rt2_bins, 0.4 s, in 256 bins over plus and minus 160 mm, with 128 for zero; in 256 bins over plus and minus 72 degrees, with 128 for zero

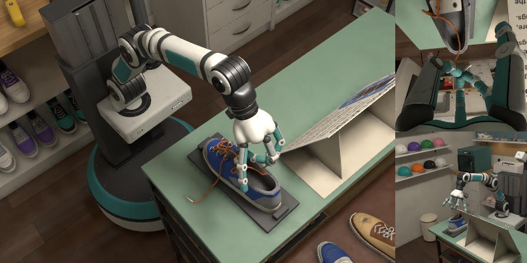R 740 13 203, 50 0 -87, 76 47 44, 1, tips 0 -11 133, 93 -31 143, 6 4 136, -6 4 136, -94 -30 142. Base. Camera 1087 -420 1114, -48 33 -81, 66 75 -8

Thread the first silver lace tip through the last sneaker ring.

0 122 128 123 130 126 125 255 128 128 128 128 128 128 128 128 128 128 128 128 128 128 128 128 128 128
